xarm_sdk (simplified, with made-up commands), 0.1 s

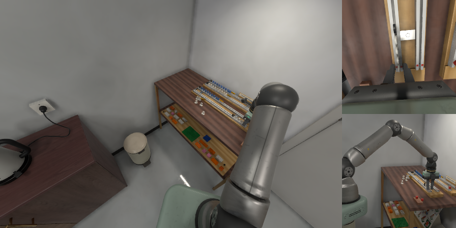R 631 -189 870, 0 0 -100, 80 -60 0, 22. Base. Camera 8 171 1544, 63 18 -75, 27 -96 0
arm.set_servo_cartesian([631.0, -189.2, 870.0, -179.8, 0.2, 53.4])
arm.set_gripper_position(171)
base.move(0.0, 0.0, 0.0)

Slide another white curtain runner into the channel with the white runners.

arm.set_servo_cartesian([632.0, -187.3, 886.5, -179.8, 0.2, 54.2])
